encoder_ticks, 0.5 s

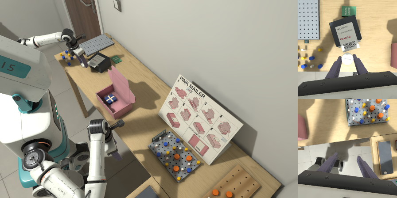R joints 97 63 -72 131 -81 102 -112, 362 -244 130, 17 0 -99, 0 -100 0, 80. L joints 88 97 -72 120 -89 97 -133, 347 470 100, 16 7 -99, 42 -91 0, 47. Torso joints 298. Base. Camera 334 -725 1125, 24 57 -79, 92 -38 0
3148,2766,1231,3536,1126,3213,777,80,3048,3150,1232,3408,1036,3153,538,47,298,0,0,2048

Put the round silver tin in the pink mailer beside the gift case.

3146,2768,1224,3539,1121,3207,776,80,3103,2976,1195,3464,1038,3188,739,41,301,0,0,2048
